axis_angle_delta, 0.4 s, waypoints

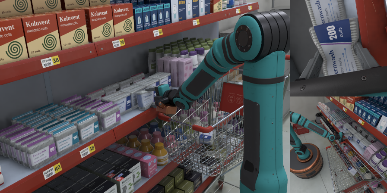R 714 224 877, 81 54 -22, -16 -16 -98, 66. Camera -689 404 1379, 94 -10 -33, -13 -99 -7

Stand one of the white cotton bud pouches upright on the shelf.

position: 0.2 0.1 0.9; rotation: -0.71 -0.09 -0.70 0.7; gripper: 8.7
